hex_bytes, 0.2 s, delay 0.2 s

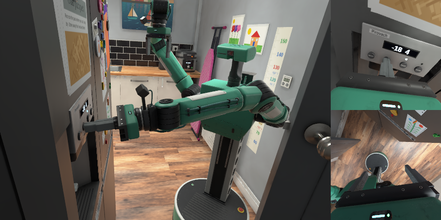R -32 99 975, 0 100 0, -81 0 58, 110. L -180 239 441, -96 12 -25, -27 -9 96, 0. Camera 565, 3 37 93, 100 -7 0

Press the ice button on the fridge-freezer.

80680A8008008008020007EF7F37327FE800800FFF
